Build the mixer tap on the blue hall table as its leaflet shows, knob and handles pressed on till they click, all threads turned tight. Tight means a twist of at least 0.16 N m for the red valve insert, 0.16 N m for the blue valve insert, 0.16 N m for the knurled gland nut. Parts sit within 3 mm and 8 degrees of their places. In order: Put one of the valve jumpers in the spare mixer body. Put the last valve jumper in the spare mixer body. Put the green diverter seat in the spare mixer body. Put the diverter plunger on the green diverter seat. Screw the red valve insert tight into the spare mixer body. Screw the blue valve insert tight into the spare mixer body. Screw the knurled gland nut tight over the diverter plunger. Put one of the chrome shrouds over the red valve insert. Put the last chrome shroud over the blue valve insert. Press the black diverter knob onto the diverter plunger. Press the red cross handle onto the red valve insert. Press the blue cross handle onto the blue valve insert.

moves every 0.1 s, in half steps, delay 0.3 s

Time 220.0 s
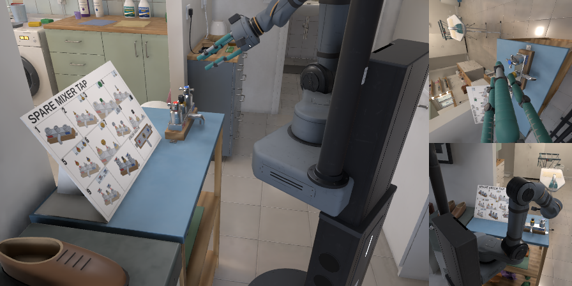C530 R492585545419558513552558563038e581511495

hold
hold
hold
hold
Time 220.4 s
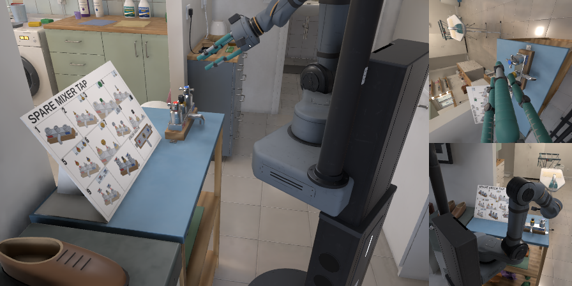C530 R492585545419558513552558563038e581511495

done
